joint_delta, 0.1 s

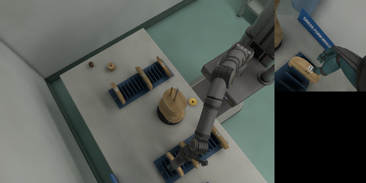R joints -14 56 25 60 125 -42 -122, 637 258 153, 0 0 -100, 100 -1 0, 25, tips 13 21 105, 18 58 105, 4 58 105. Torso joints 484. Base. Camera 765 233 1302, -15 -33 -93, -84 54 -6

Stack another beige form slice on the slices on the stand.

R500503500496500499498499t500500500i500500500m500500500 B498500500
